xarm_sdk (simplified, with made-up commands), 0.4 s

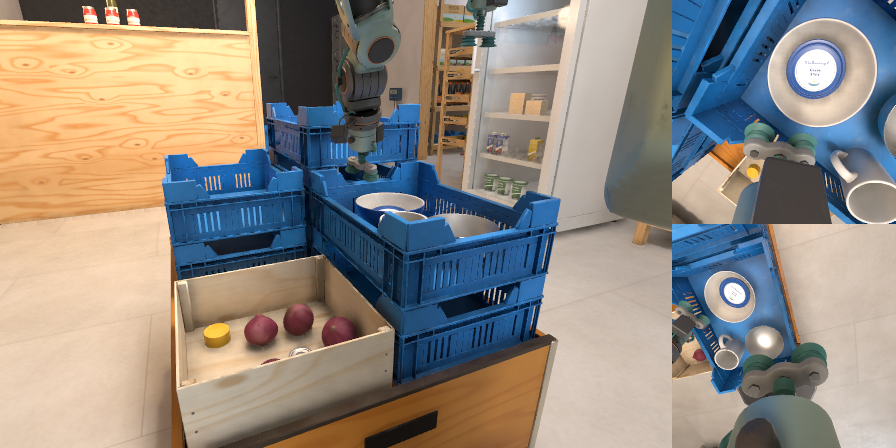R 624 -215 895, 0 0 -100, 0 -100 0, 40. L 671 7 659, 29 -15 -94, -90 -39 -21, 40. Camera 4 342 816, 87 -36 -33, -39 -92 -1
right.set_servo_cartesian([623.8, -214.8, 894.9, -180.0, 0.0, 0.0])
right.set_gripper_position(850)
left.set_servo_cartesian([671.0, 6.6, 659.2, -167.3, -14.4, -69.6])
left.set_gripper_position(850)

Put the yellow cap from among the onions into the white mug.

right.set_servo_cartesian([623.8, -215.0, 894.7, -180.0, 0.0, 0.0])
left.set_servo_cartesian([652.4, 103.1, 654.0, -168.7, -8.4, -78.1])
